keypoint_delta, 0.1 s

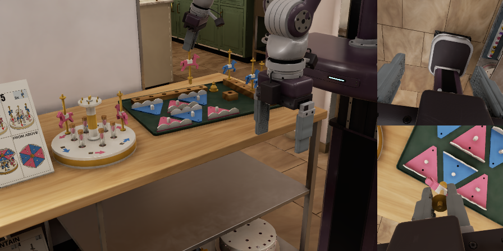R -8 368 1568, -30 94 15, 40 -1 92, 21. L 170 359 768, 0 100 0, -58 0 82, 94. Base. Camera 1466, -1 40 92, 100 2 0

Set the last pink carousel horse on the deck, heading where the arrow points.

R452482456500498511496499494 L500500500500500500500500500 B500500500
